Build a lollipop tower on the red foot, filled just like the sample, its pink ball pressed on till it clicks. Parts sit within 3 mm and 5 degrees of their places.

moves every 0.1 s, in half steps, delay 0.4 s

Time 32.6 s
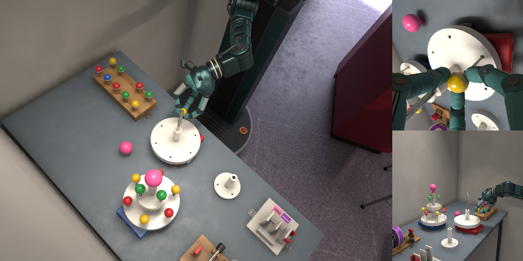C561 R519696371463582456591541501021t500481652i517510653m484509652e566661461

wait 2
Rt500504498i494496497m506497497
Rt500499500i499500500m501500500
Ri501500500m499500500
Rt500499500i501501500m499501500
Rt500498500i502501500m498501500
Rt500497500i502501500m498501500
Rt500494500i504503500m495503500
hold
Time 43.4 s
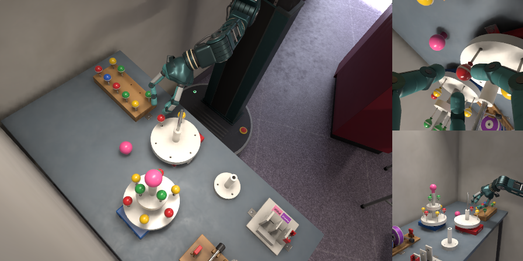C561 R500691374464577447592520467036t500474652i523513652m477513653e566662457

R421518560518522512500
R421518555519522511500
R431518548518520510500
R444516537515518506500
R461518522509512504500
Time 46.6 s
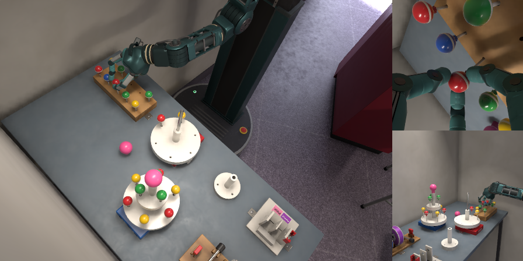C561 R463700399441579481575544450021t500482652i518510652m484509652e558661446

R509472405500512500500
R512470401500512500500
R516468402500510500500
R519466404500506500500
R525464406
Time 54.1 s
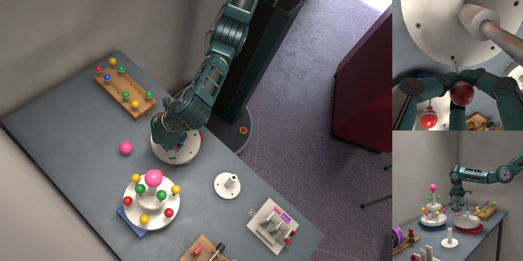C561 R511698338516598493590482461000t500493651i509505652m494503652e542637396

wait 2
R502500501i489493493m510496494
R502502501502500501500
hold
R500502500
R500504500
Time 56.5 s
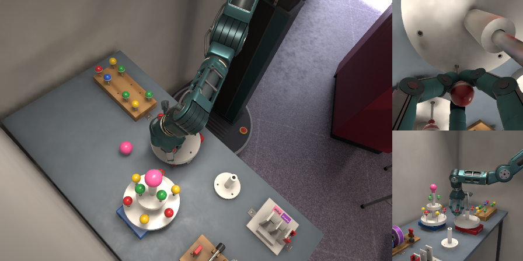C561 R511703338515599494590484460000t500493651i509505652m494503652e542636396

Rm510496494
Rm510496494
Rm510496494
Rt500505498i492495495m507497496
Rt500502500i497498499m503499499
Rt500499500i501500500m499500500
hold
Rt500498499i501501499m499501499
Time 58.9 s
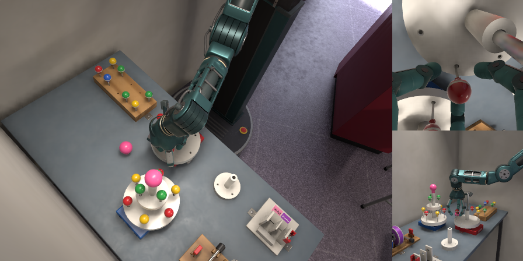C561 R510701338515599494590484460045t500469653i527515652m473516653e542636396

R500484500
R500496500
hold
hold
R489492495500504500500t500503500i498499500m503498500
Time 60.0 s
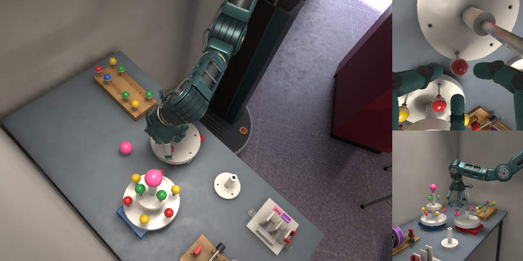C561 R506689338515599493589483457041t500472652i525515652m475514652e538633394

R460506562484534501500t500505499i494496498m506496498
R475514582483534503500t500500501i501500501m499500501
R486520595482532505500t500498501
R491524598484530509500
R492524594485530511500m498501500
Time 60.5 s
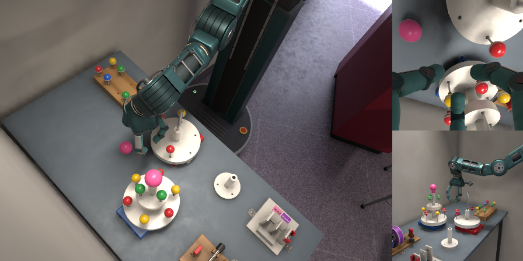C561 R490687341510598480572479434034t500474652i522513652m478512652e531634399

R492522586487530515500
R492522579490530518500
R492522572492530519500
R493522563495530518500
R493518549499526516500
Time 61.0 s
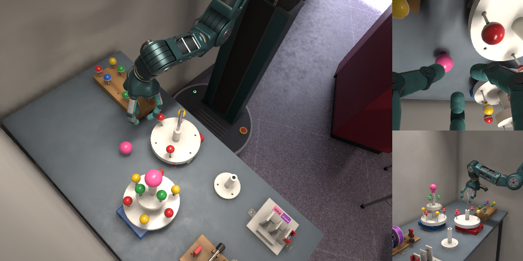C561 R486692366495593464551472419036t500473653i523513653m477513653e540653423

R494516534501520513500
R492522519502512508500
R491528506501506506500
R492532497
R493530493
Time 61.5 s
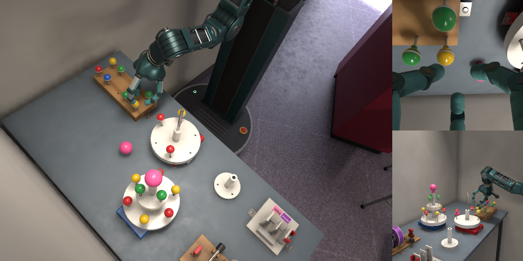C561 R483697383470588464533474409037t500473653i523513653m477513652e549659436

R493526493
R495522494
R496514495
hold
hold
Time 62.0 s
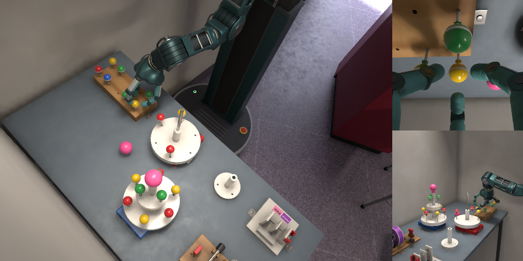C561 R481705384466587466530475408037t500473653i523513653m477513652e549659436

hold
Rt500505500i495497500m504498500
hold
Rt500505500i495497500m504498500
Rt500505500i495497500m504498500
Rt500505500i495497500m504498500
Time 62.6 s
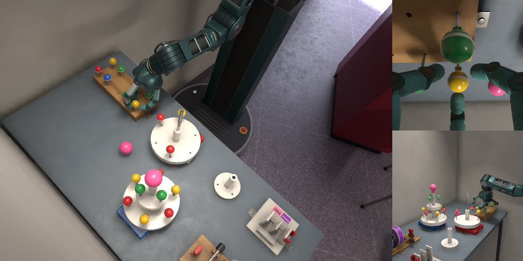C561 R480707383466587465530475408035t500474653i522513653m477513652e549659436

Rt500501500i499499499m504498500
Rt500502499i496498498m502499499
R500500500t500506497i492495496m506497497
Rt500508496i490494495m507496496
Rt500507497
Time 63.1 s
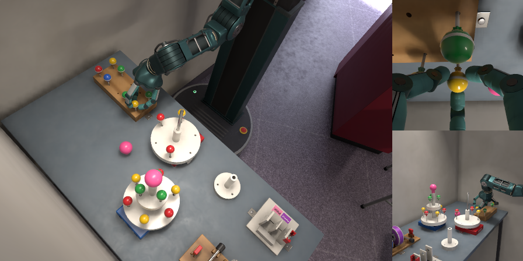C561 R480707383466587466530475408023t500480653i517510654m482510653e549659436

R500490500
R500474500i491495496m507496497
R500460500
R500452500
R506450495500494500500
R516456487500486500500
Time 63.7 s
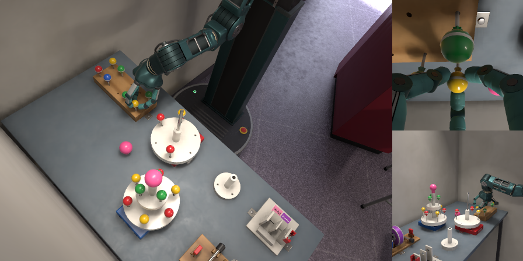C561 R480706383466587465530475408022t500481652i516509653m483510652e549659435

R523462477502478501500
R528464466502470501500
R529470457500466500500
R527482450498464499500
R523494445500464500500
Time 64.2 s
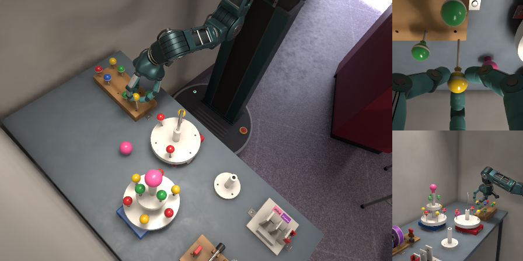C561 R482693381468587463536475410022t500481652i516509653m483510652e549658434

R519502443500464500500
R519504443500462500500
R523502445500462500500
R525498449498464499500
R524498454498466499500
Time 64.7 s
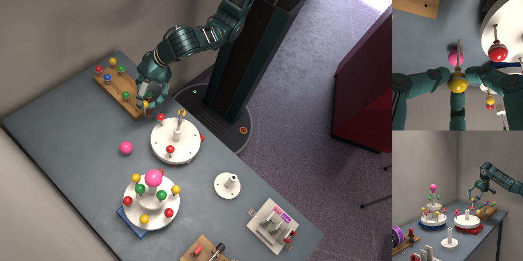C561 R490688368481587455563476426022t500481652i516509653m483510652e548657430

R521498459500470500500
R517500468500478500500
R511508481500486500500
R507518490497492501500
R504520498
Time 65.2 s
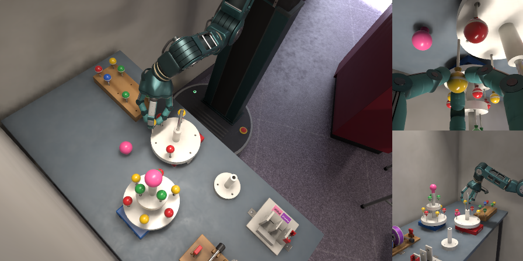C561 R497688354498588452584476452022t500481652i516509653m483510652e547655425

hold
R500502500500500500500
hold
hold
R500504500501500503500
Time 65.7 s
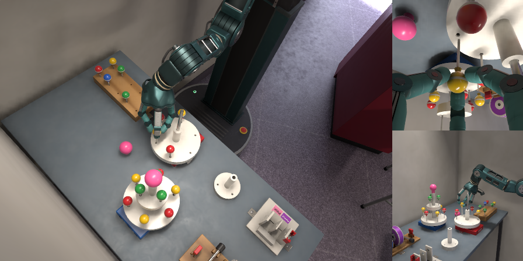C561 R499692350502587451588476460022t500481652i516509653m483510652e547655425

R500508500498500506500
R502510501
R502506501498500503500
R500504500
R500504500
R500504500
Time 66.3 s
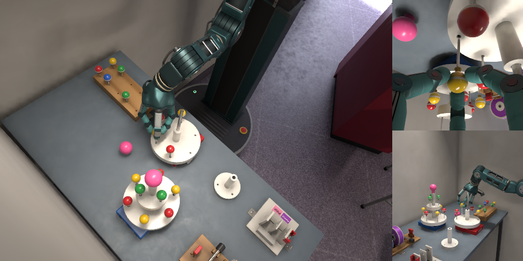C561 R499693350500587451589478460022t500481652i516509653m483510652e548656426

R500504500
hold
R499504502
R499510502
R500516500
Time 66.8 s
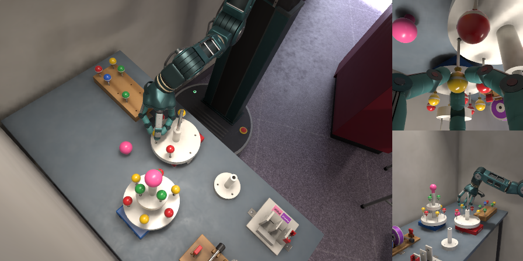C561 R499694350499587450589478461022t500481652i516509653m483510652e549656427

R500516500
R500512500
R500506500
hold
hold
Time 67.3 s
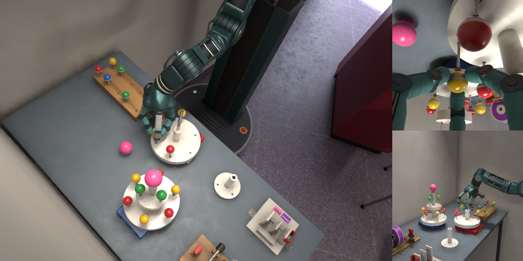C561 R499697350499587450589478461022t500481652i516509653m483510652e549656427

Rt500503499i496497498m504497498
Rt500501500i499500500m501500500
Rt500499500i501500500m499501500
Rt500498500i501501500m498501500
Rt500498500i502501500m498501500
Rt500497500i502501500m498501500
Rt500495500i505503500m496502500
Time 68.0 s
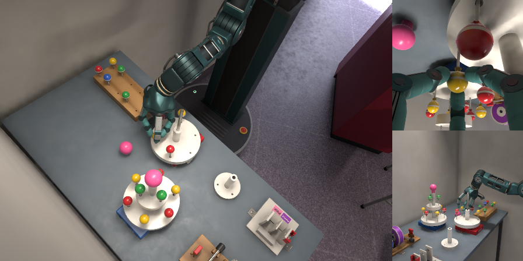C561 R499698350499587450589478461023t500480653i517510653m482510652e549657427

hold
hold
hold
R501492503
R502478508
R500464517
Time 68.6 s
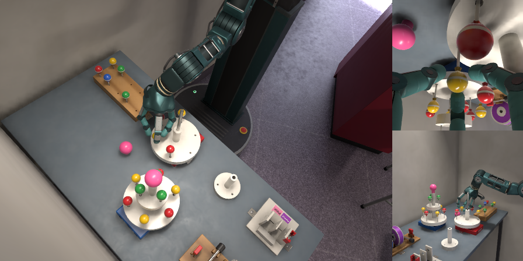C561 R499698350499587450589478461035t500474653i522513653m478513652e549657427

R499454523
R494456534501502503500
R483464549500504507500
R474476567499508512500
R466484581499510516500
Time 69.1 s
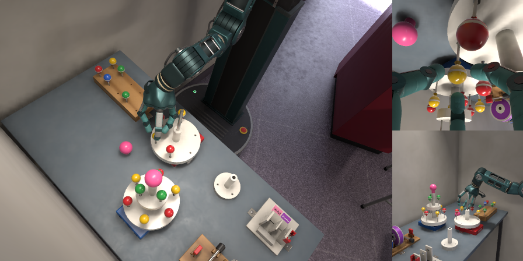C561 R499692353499587450589478460036t500474653i523513653m477513652e549657428

R462490591501512520500
R460496594504514522500
R460502594506514523500
R460508591507514524500
R458514590510516524500
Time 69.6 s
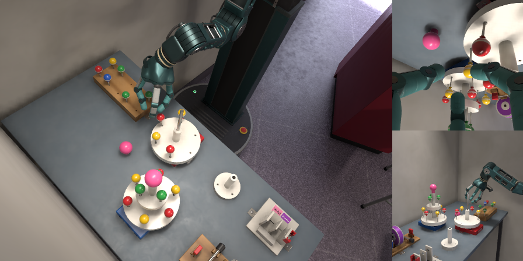C561 R492685370487586450588487455036t500474653i523513653m477513652e554660439

R457518587513516523500
R454524585516518523500
R452530584519518522500
R450536580521518519500
R450538577523520516500
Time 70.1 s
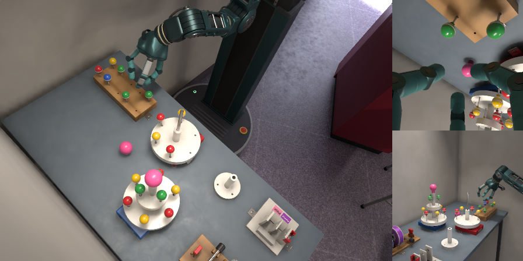C561 R480686395462583459582509443036t500474653i523513653m477513652e563662452

R453536569523520513500
R458532558520518509500
R465528541515514506500
R474528524509508504500
R480528511
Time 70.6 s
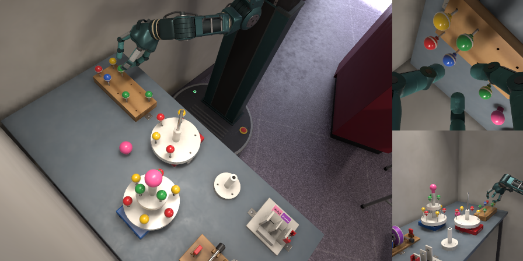C561 R466695418443580483568534435036t500474653i523513653m477513652e565662453

R484528501
R487526498
R488524499
R491516499
hold
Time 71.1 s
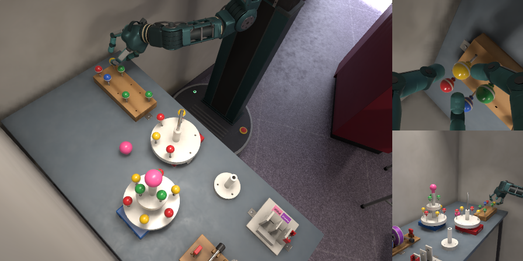C561 R458703426439579495561543433036t500474653i523513653m477513652e561662451

hold
hold
Rt500506499i494497499m504498500
hold
Rt500505500m504498500
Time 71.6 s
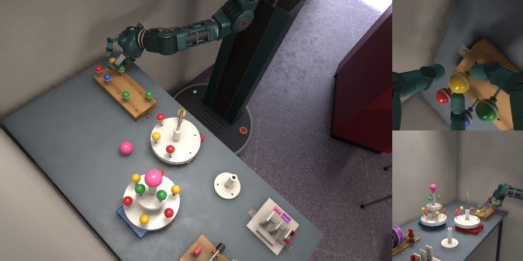C561 R456707426439579495561543433036t500474653i523513653m477513652e559662450

Rt500504500i496498500m504498500
Rt500504500i499499500m504498500
R500500500t500501500i501500500m504498500
Rt500502499i497498499m502499499
Rt500505498i492495497m506497497
Rt500507497i490494496m508496496
Ri492495496
